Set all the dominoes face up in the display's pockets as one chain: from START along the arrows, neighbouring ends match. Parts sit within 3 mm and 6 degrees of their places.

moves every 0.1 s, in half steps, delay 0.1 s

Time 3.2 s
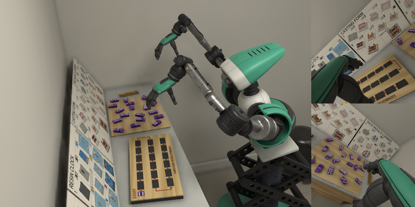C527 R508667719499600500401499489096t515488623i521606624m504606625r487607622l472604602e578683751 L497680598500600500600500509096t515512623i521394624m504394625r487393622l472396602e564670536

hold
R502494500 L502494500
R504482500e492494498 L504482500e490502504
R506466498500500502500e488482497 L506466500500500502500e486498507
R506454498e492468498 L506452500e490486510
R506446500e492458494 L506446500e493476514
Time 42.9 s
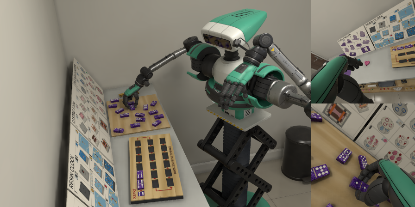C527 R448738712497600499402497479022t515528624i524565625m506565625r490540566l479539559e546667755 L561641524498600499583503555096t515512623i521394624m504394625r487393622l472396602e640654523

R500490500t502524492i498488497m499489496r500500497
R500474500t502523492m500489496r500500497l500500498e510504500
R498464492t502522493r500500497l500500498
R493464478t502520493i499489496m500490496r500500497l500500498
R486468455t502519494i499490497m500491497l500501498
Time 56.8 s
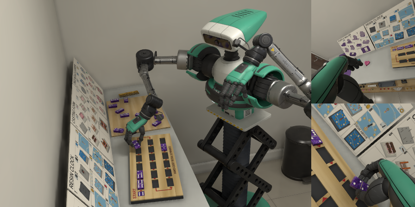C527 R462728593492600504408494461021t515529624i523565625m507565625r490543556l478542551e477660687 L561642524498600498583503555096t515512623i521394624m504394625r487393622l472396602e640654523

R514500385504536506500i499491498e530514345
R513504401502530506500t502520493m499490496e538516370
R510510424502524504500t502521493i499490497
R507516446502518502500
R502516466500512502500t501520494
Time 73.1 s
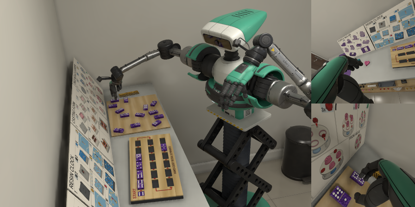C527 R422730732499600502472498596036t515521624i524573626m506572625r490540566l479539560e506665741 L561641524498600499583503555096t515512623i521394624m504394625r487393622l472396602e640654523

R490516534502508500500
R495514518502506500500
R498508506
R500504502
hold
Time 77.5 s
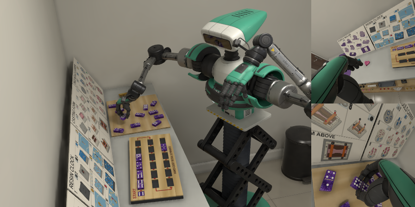C527 R443728661498600506416495554020t515529624i523565625m506564625r490543556l478542551e491667725 L561642524498600499583503555096t515512623i521394624m504394625r487393622l472396602e640654523

R540500378504466500500e456508418
R538498376504466500500e460508414
R538498378504464500500e466506408
R538500378504464500500e473506407
R538498378504464502500e479502403
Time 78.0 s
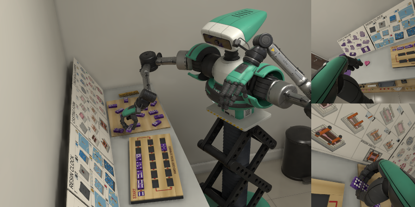C527 R453728630496600509404494526020t515529624i523565625m506564625r490543556l478542551e480669703 L561642524498600499583503555096t515512623i521394624m504394625r487393622l472396602e640654523

R538502384502466502500e486504407
R533508397502470502500e494508414
R528514417502476502500e499508430
R521516439502482502500e501506448
R514516459500488500500
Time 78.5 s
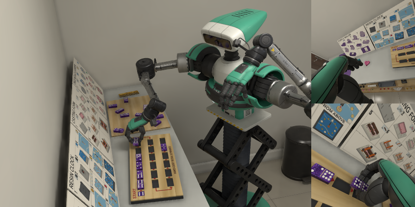C527 R462729602492599511400492498020t515529624i523565625m506564625r490543556l478542551e477670680 L561642524498600499583503555096t515512623i521394624m504394625r487393622l472396602e640654523

R507516476500492500500
R503510488
R502506496
R500504500
hold
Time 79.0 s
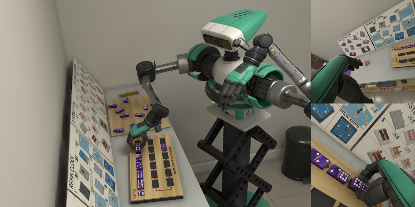C527 R464733595491599511401492492020t515529624i523565625m506564625r490543556l478542551e477672675 L561641524498600499583503555096t515512623i521394624m504394625r487393622l472396602e640654523

hold
R500498500t501521493i499491498
hold
hold
R502502500500496500500
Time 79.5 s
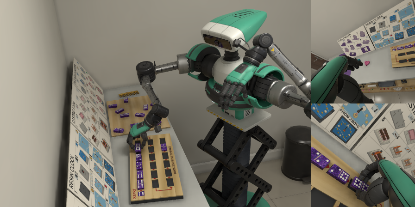C527 R463733595491599511401492492020t515529624i523565625m506564625r490543556l478542551e477672675 L561642524498600499583503555096t515512623i521394624m504394625r487393622l472396602e640654523

R502506500500494500500t501519494m500491496
R500508500
R500508500i499492497
R502506500t501518494
R502504498
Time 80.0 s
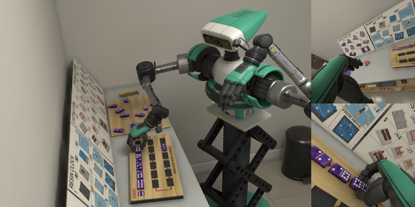C527 R464734595491599510401492489020t515529624i523564625m507564625r490543556l478542551e477672675 L561641524498600499583503555096t515512623i521394624m504394625r487393622l472396602e640654523

R500502500494500496500t501519494
R498502502488498493500t501521493i499491498m499489496
R498502506486498491500t502522493i499490498
R498502506486500491500i499490497
R500502502490500494500
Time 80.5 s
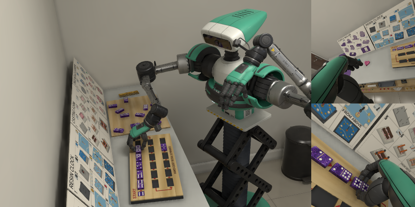C527 R464735595494600504401495489020t515529624i523565625m506564625r490543556l478542551e477673679 L561641524498600499583503555096t515512623i521394624m504394625r487393622l472396602e640654523

R500502500
Rt502520494i499491498m499490496
hold
Rt501515496i499493498m500492497
R500500500t500505499i500497499m500497499
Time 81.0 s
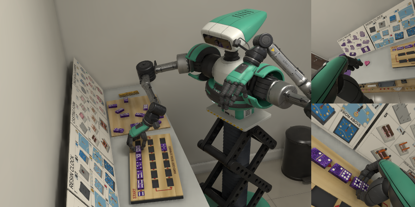C527 R464735595497600500401497489020t514529624i524565626m506565625r490543556l478542551e477674681 L561641524498600499583503555096t515512623i521394624m504394625r487393622l472396602e640654523

Rt500499500i500500499m501500500
Rt500499500i500501500m500501500
Rt500498500i500502500m500502500
Rt500498500i500502500m500502500
Rt500494500i500505500m500506500r500499501l500499501
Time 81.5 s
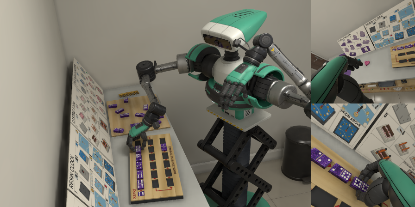C527 R464735595497600500401497489024t514527624i524567625m506567625r490543556l478542551e477674681 L561642524498600499583503555096t515512623i521394624m504394625r487393622l472396602e640655523

R500496500t500493500i500505500r500497503l500500503
R500490500t501492501r500498506l500499503
R500476500t501496501m500501500l501498506
R500466502t501500500r500500503
R504468510500490500500r500500502l500500503e499480520
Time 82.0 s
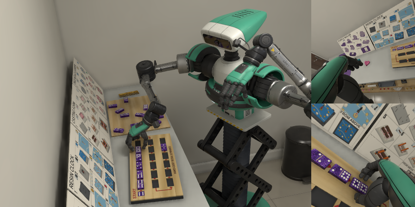C527 R464733595497600500401497489038t515519625i524572625m507573625r490540561l478540555e477673682 L561642524498600499583503555096t515512623i521394624m504394625r487393622l472396602e640655523

R509478522500478500500r500500502l500500502e500480540
R512488539500464500500r500500502e505484570
R518498551500450498500r500500502e511488595
R521498563500436498500r500500502
R526500573498426498500
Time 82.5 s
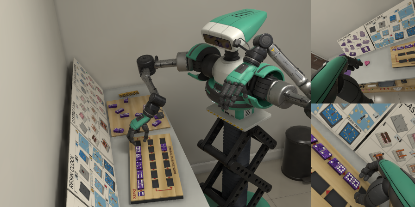C527 R466728602497600499406497465036t515521624i524572625m507573625r490540564l478539559e478669695 L561642524498600499583503555096t515512623i521394624m504394625r487393622l472396602e640654523

R528498577498422498500l500500501
R528500579498422498500
R526500577498422498500
R524498573498424498500
R523498571498426498500
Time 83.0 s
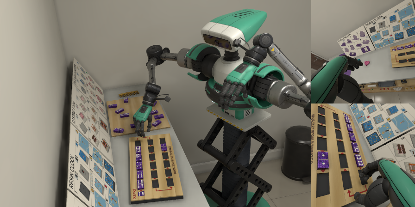C527 R473729621498600498448497414036t515521624i524572625m507573625r490540566l478539560e492666727 L561641524498600499583503555096t515512623i521394624m504394625r487393622l472396602e640655523

R521498571498428498500
R521500571498426498500
R522498573498422498500
R524498575500420498500
R526500577500420498500
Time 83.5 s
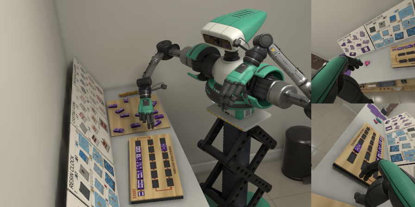C527 R479728640499600497512497401036t515521624i524572625m507573625r490540566l478539560e506665740 L561641524498600499583503555096t515512623i521394624m504394625r487393622l472396602e640655523

R525506571500426496500
R521512563500434496500
R516516549502448498500
R512518539502460498500
R509518526502474498500
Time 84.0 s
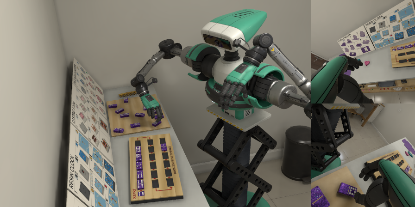C527 R485730657501600497566497425036t515521624i524572625m507573625r490540566l478539560e508665742 L561641524498600499583503555096t515512623i521394624m504394625r487393622l472396602e640655523

R505516516502484498500
R502510506
R502506502
hold
R500502500
